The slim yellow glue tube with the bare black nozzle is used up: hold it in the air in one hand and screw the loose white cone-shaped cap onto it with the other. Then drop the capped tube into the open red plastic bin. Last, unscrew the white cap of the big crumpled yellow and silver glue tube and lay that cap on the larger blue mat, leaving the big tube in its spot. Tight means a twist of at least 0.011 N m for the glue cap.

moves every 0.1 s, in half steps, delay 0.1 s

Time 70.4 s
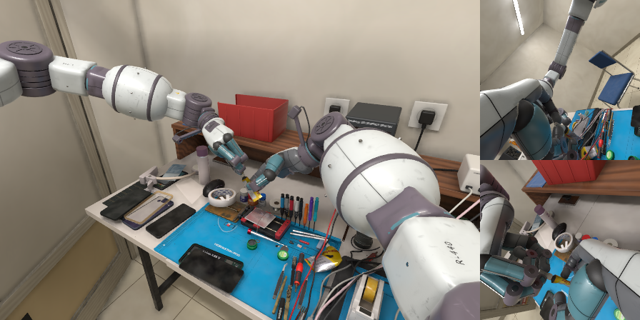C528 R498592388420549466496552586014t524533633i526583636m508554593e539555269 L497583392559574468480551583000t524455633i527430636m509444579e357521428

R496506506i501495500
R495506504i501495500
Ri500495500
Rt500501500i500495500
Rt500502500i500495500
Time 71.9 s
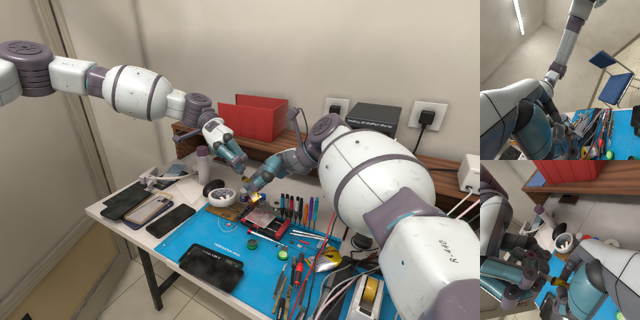C528 R498593389420549466496552586000t524546633i527571635m509554592e539556270 L497583392559574468480551583000t525456633i527431635m509444579e357521428

Rm500500496 L500500500509512496500
Rm500500496 L501500497519526489500
Rm500500496 L503498497535544481500e548480484
Rm500500496 L500500496548560476500
L500500496555570472500e568460471
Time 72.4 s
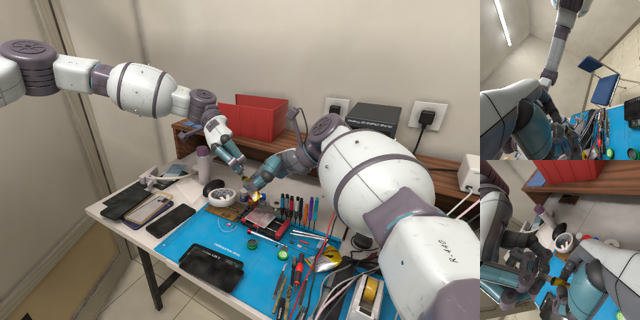C528 R498593389420549466496552586000t524546632i527570635m509554585e539556270 L497583391559574467499541591000t525456633i527431635m509444579e362520426

Rm500500496 L498500496557572471500
R500500500 L499500498557572471500
L499500498557572471500e548448467
Rm500501498 L499500498559572470500
L498500496560572472500
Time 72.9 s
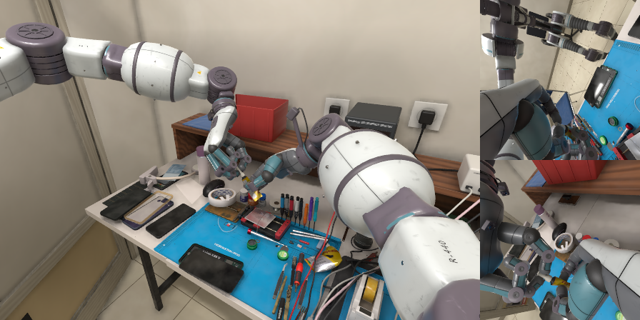C528 R498593389420549466496552586000t524546632i527570635m509554580e539556270 L496583391559573467559488580000t525456633i527431635m509444579e375510420

L497500499560572472500
L497500499559572470500e507436472
L496502502558572469500
L496502500559570470500e481464493
L496502502559570470500
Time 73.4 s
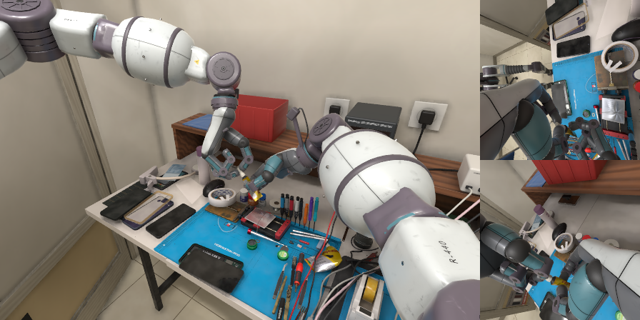C528 R498593389420549466496552586000t524546632i527570635m509555579e539556270 L496584390559574466580442513000t525456633i527430635m509444579e378496413

L499502503558570469500
L499502503558570469500
L498502501558570469500
L498500501558572469500
L499500503556572468500e463466495
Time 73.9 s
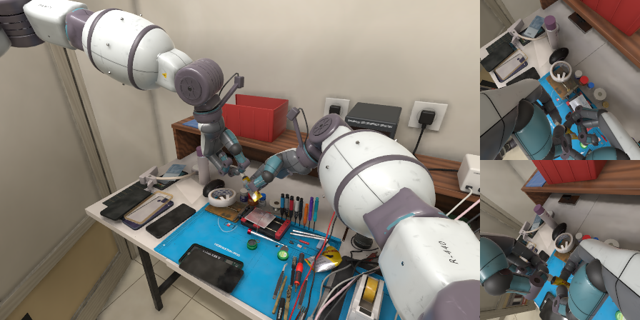C528 R498593389420549466496552586000t524546632i527570635m509555579e539556270 L495585391558575467546437438000t525455633i527430635m509444579e371488413

L500502504556570468500
L500502504556570468500
L500502500556572468500e439560548
L501502502556572468500e421610572
L501504506555572466500
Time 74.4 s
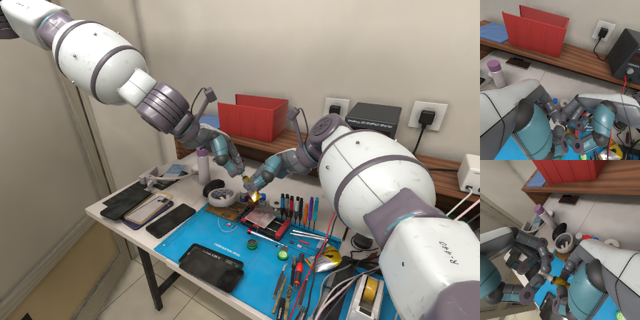C528 R498593389420549467496551586000t524546632i527570635m509555579e539556270 L496584391557575467479475405000t525455633i527430636m509444579e360487416

L502502504555572466500e417620558
L504500498555574466500e413648556
Re500496500 L502502499553572467500e414670548
L501504506553572467500e425658533
L501504506552574465500
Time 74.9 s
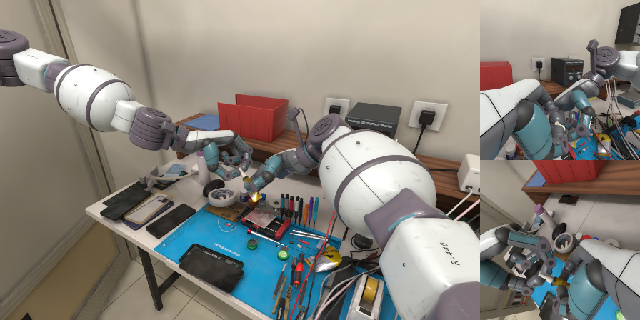C528 R498593388420549467496551586000t524546632i527570635m509555579e539556270 L496584391557576468427529439000t525455633i527430636m509444579e342518430

L503502503552574465500t500495499
L504504498553574467500
L504500498552572469500e526494499
L504500498548568471500e546454494
L504500498541560474500e559440490
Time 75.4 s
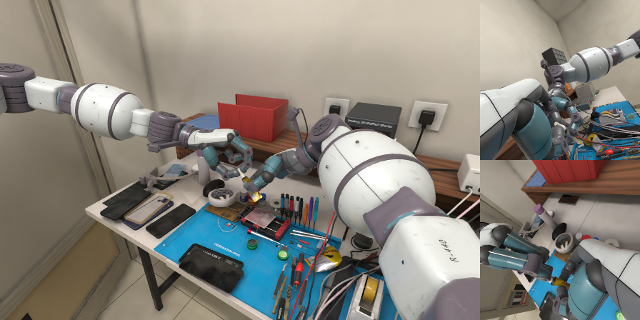C528 R498593389420549467496552586000t524546632i527570635m509555579e539556270 L497584392558575469424564514000t525455633i527430635m509444579e337533432

Re500500500 L504498498536550479500e559438486
L502502499532544483500e560438483
L502498499530542484500e565434479
L502500499530542484500e566440476
L503500497531540486500e567442473
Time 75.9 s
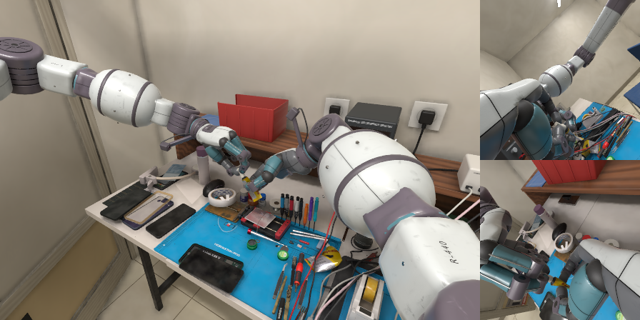C528 R498593389420549467496552586000t524545633i527569635m509555579e539556270 L497584392559574468454563563000t525456634i527430635m509444579e351518428

L501502497527534487500e557454476
L502500499520526491500
L500502500512516497500
hold
hold
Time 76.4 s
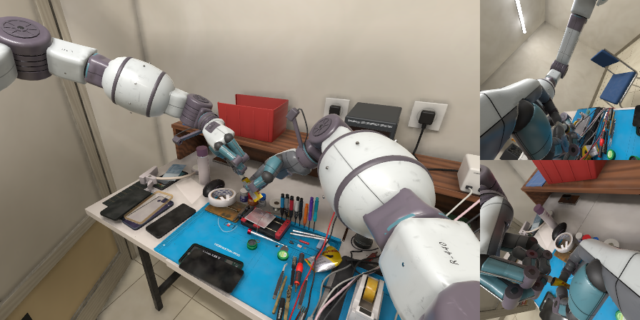C528 R498594389420549466496552586000t524545633i527569635m509555579e539556270 L497583392559574468480552583000t525455634i527430635m509444579e362509424

hold
Lt499496498i501505498
Lt500498499i501502499
L500502500t500501500i500499500
hold
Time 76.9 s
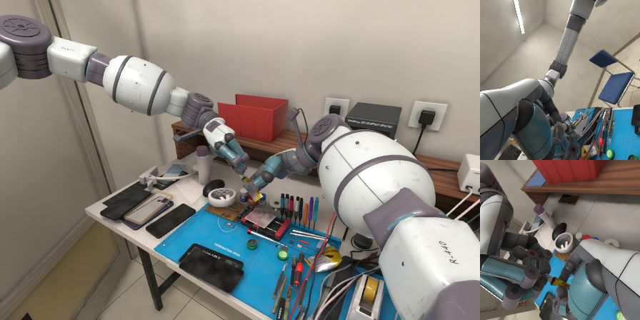C528 R498593389420549466496552586000t524545633i527569635m509555579e539556270 L497583392558575468480552583000t525455634i527430635m509444579e363509423

Lt500501500
Lt500501500i500499500
Rt501503500i500498499 Lt500503500i500497500
Rt501501500m500500502 Lt500507501i499492500m500501503
Ri500499500m500500504 Lt500506500i499494500m500501507
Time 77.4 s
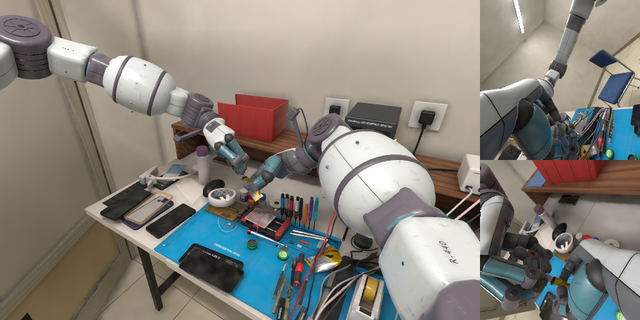C528 R498593389420549466496552586000t524546633i527570635m509555579e539556270 L497584392558575468480552583002t525458634i527427635m509444579e363509423

Rm500499504 Lt499503500m500502509
Rm500499503 Lt499500499m500501509
Lm500500506
Lm500499504
Lt500499500
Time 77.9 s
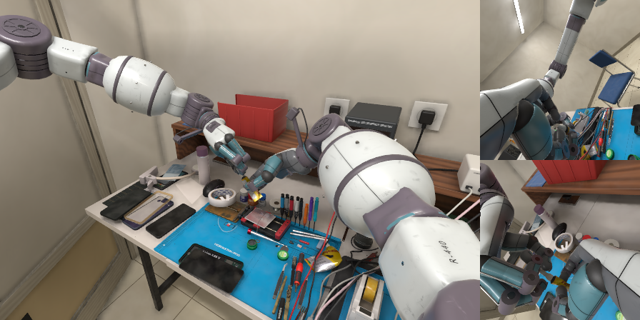C528 R498593389420549466496552586000t525545633i527570636m509554583e539556270 L497584392558575468480552583007t524462633i526422635m509446591e363509423

Ri500498499m500500502
hold
R502502499 L496496502
R505506497 L493490503500498500500
R511512495499500498500 L482482508497492503500
R517514494501500497500 L471474513494484507500
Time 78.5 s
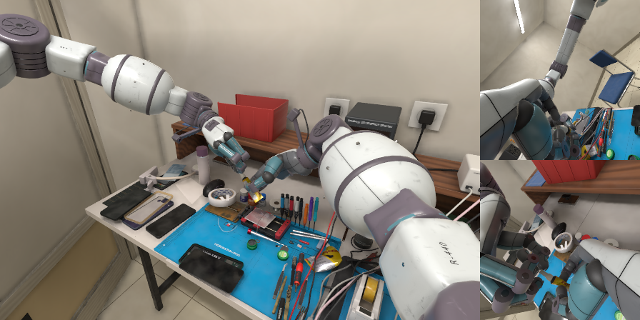C528 R498594389420549466496552586000t525545633i527570636m509554585e539556270 L496582392558575468479552583007t524461633i526422635m509446592e362508423

R523502502503504492500 L459470517492472512500
R525484517504508485500 L450470516491462518500
R524456537507512477500e502462510 L442478518488454521500
R520434557510514469500t501502500i501497499m500500499e501450522 L438490518487450524500
R515420575512516464500t501503499i501497498e499440536 L438502518487450524500
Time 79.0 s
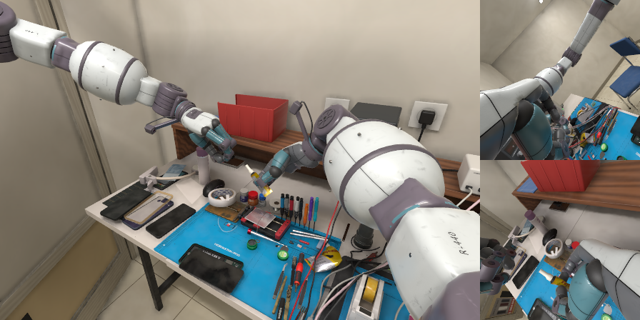C528 R505590393424560473508548587000t525545633i527570636m509554585e539553270 L485576397555581479448553567007t524461633i526422635m509446592e345498423

R508420584511518462500m500501498e495440546 L437512516487448524500
R504424591510518460500t500504499i500496498m500501497e490436560 L439518515487448524500
R499426598512520459500m500500497e486436564 L444522513487450524500
R493430600514520458500m500500497e481438573 L452522511489458523500
R492434601515518460500i501495498m500501497e475436575 L464518508492466517500
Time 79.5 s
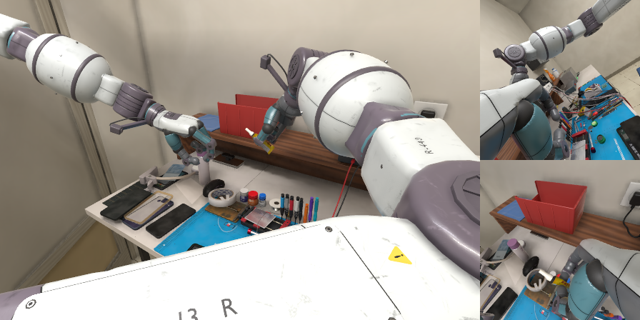C528 R507572416446583491535533588000t524546633i527570635m509555581e537538283 L469581401543590491415544530007t524461633i526422635m509446592e326490421

R491440604513518461500t501504498 L478512504496478511500
R488442607512520459500 L488506503498488505500
R484450609512520459500
R483452611514520458500e447444591
R484458613514518458500e438446595
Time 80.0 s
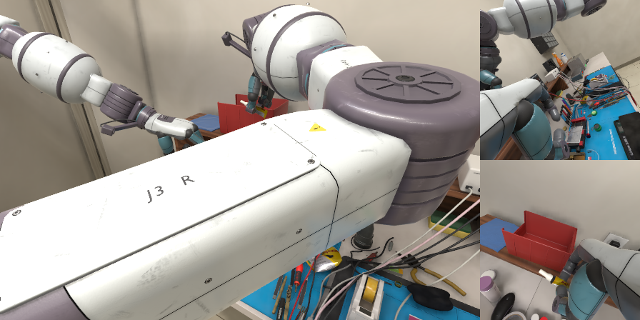C528 R506557444476597506556509582000t525546633i527569635m509556579e529523304 L464583403538592494409538516007t524461633i526422635m509446592e321488419

R484462613513518461500e430456601 L499500498
R485474611511516466500e426470598
R488484607510514469500e424478593
R492504596509512476500e429494584
R496514586508508483500
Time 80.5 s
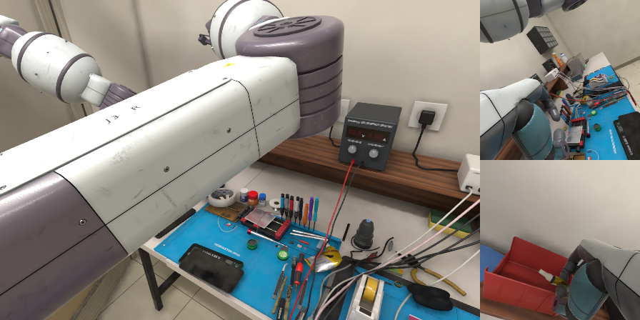C528 R504550472506599515566485574000t525546633i527569635m509556579e511513329 L464583402538592494409538516007t524461633i526422635m509446592e322487419

R501524568
R503526554502502495500
R502522537
R500516524
R501508513
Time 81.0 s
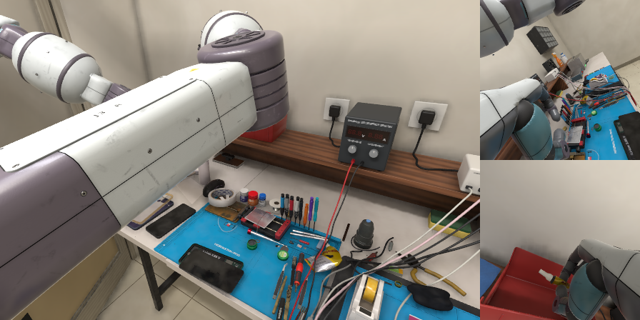C528 R504555487511598517567480571000t525546633i527569635m509556579e498517343 L464583402538592494409538516007t524461633i526422635m509446592e321487419

R502504504
hold
R500502500502500499500
hold
hold
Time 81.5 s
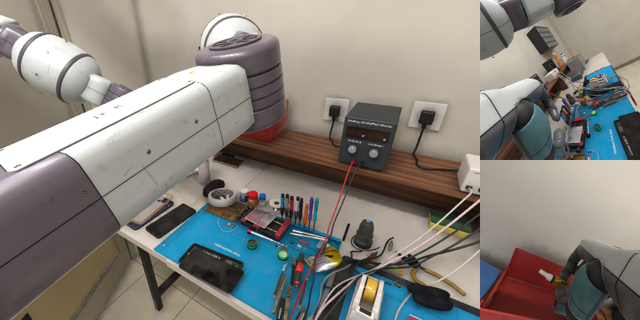C528 R504556488512598518567479571000t525546633i527569635m509556579e497518345 L464583402538592494409538516007t524461633i526422635m509446592e321488419

Ri501496498
Rt500501499i500498499
Rt500499500i499500500
Ri500501500
Rt500499500i500501500
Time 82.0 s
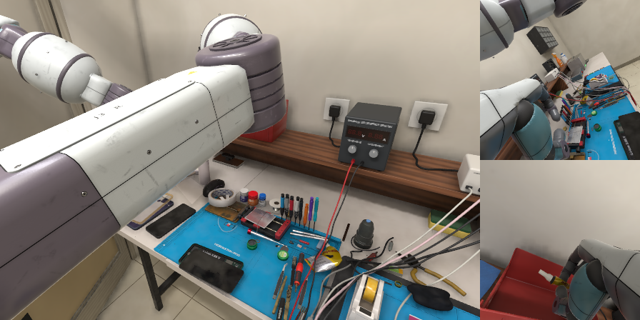C528 R504556488512598518567479571000t524545633i527570636m509556579e497518345 L464583402538592494409538516007t524461633i526422635m509446592e321488419

Ri500501500
Rt500498500i500502500
Rt500493500i499508499m500499503
Rt500490501i499510499m500499507
Rm500500507
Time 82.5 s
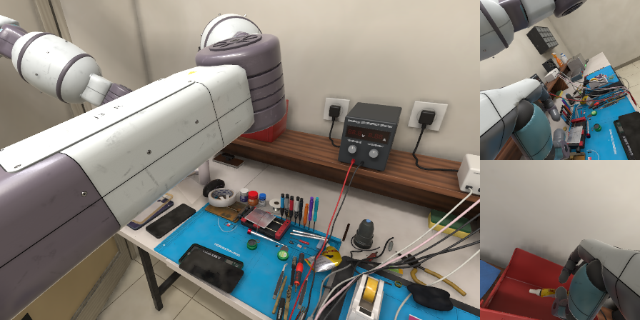C528 R504556488512598518567479571005t524540633i527576635m509555581e497518345 L464583402538592494409538516007t524461633i526422635m509446592e321488419

Rt500496500m500500508
Rm500500507
Rm500499506
hold
hold
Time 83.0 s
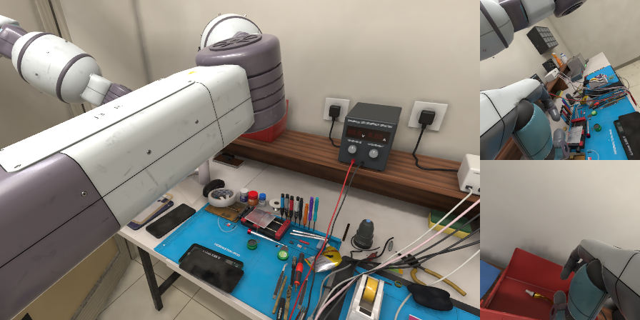C528 R504556488512598518567479571013t524534633i526581635m509554592e497518345 L464583402538592494409538516007t524461633i526422635m509446592e321488419

R503494488
R510486473
R520474449e544480453
R527468426500498504500e561474432
R539466403501498506500e577476409
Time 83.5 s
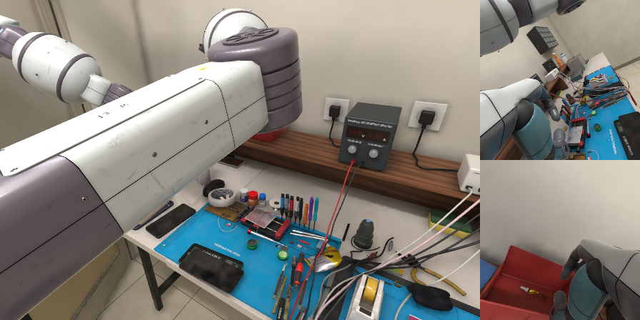C528 R507553481512598518567478571013t524534633i526581635m509554593e502516340 L464583403538592494409538516007t524461633i526422635m509446592e321488419

R549470387502498510500e587488392
R557482381505498515500e590504379
R558490387505498520500e580514382
R536498426502498514500e548512423
R513500472
